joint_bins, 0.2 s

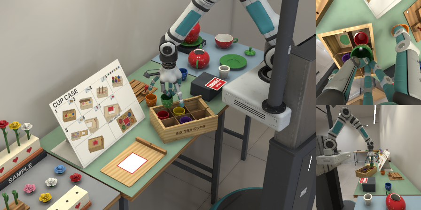R joints -34 26 121 -7 35 127, 434 229 154, 2 -8 -100, 6 -100 8, 0, tips 0 -8 146, 92 -30 144, 6 5 149, -6 6 147, -90 -29 145. Torso joints 753. Base. Camera -849 1550 1435, 58 -56 -59, -70 -71 -1

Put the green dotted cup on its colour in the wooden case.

103 128 135 124 122 121 0 128 128 128 127 129 128 128 128 128 128 128 128 128 128 128 128 128 128 128
